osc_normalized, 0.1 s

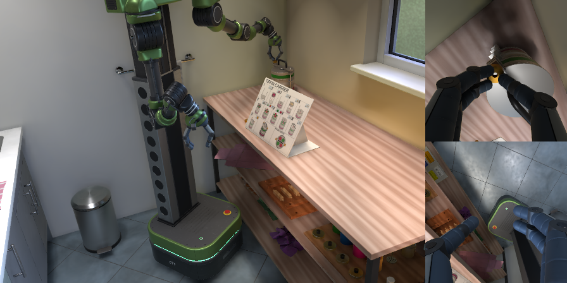R 395 -338 1011, -1 0 -100, -83 -56 1, 48, tips 0 -33 146, 12 32 146, -12 32 147. L 86 919 991, 0 0 -100, 95 30 0, 6, tips 0 12 145, 12 -11 146, -12 -12 146. Base. Camera 1337 -1455 1762, -55 70 -45, 81 58 -9

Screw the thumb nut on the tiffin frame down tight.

[0.000, 0.000, 0.000, 0.000, 0.000, 0.000, 0.23, 0.000, 0.000, 0.000, 0.000, 0.000, 0.000, 0.000, 0.000, 0.000, 0.000, 0.000, 0.000, 0.000, 0.000, 0.000, 0.85, 0.000, 0.000, 0.000, 0.000, 0.000, 0.000, 0.000, 0.000, 0.000, 0.000, 0.000, 0.000]
